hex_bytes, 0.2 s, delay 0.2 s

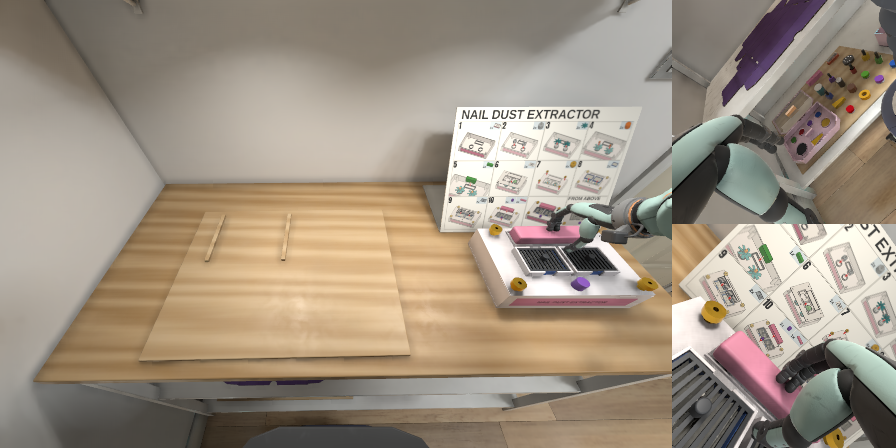R 473 415 331, 0 100 1, -1 -1 100, 42, tips 12 12 104, 18 66 105, 3 66 105. L -332 846 -101, 0 100 0, 0 0 -100, 81, tips 13 10 103, 18 -89 104, 3 -89 105. Base. Head 0 38. Camera 1315, 0 75 66, 100 0 0

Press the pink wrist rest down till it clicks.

8057F983D8008008007978008008008008008008008008007FE8048018008008000008008008008008008008008008007FD7FF7FD800800
